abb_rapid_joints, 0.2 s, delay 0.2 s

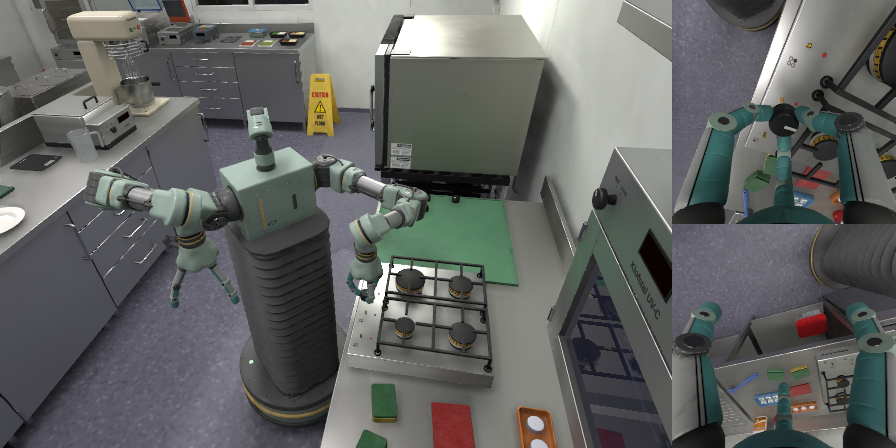R joints -22 134 39 96 -87 114 83, 416 -348 351, 0 0 -100, 0 100 0, 142, tips 0 -82 147, 71 41 147, -71 41 147. L joints 90 20 -75 94 -138 133 126, 499 66 154, -1 0 -100, -18 98 0, 28, tips 0 22 145, 19 -11 145, -19 -11 145. Torso joints 391. Base. Camera 1221 -453 1080, -69 41 -60, 54 84 -5
T_ROB_R: MoveAbsJ [-21.7,133.9,38.5,96.1,-86.7,114.0,83.0], vmax, fine, tool0;
T_ROB_R: g_MoveTo 142.1;
T_ROB_R: Set_thumb [0.0,-81.8,146.7];
T_ROB_R: Set_index [70.7,40.8,146.7];
T_ROB_R: Set_middle [-70.7,40.8,146.7];
T_ROB_L: MoveAbsJ [89.6,20.5,-74.9,94.5,-138.0,132.8,125.5], vmax, fine, tool0;
T_ROB_L: g_MoveTo 27.5;
T_ROB_L: Set_thumb [0.0,21.7,144.8];
T_ROB_L: Set_index [19.4,-10.6,144.9];
T_ROB_L: Set_middle [-18.7,-10.6,144.7];
Set_torso [391.4];
Set_base [0.0,0.0,0.0];

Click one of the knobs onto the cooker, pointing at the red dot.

T_ROB_L: MoveAbsJ [86.6,19.5,-75.1,94.3,-139.7,130.6,127.3], vmax, fine, tool0;
T_ROB_L: g_MoveTo 13.1;
T_ROB_L: Set_thumb [0.0,-10.5,125.0];
T_ROB_L: Set_index [-18.1,13.7,112.8];
T_ROB_L: Set_middle [19.7,10.7,112.8];
Set_base [-0.1,0.1,0.0];
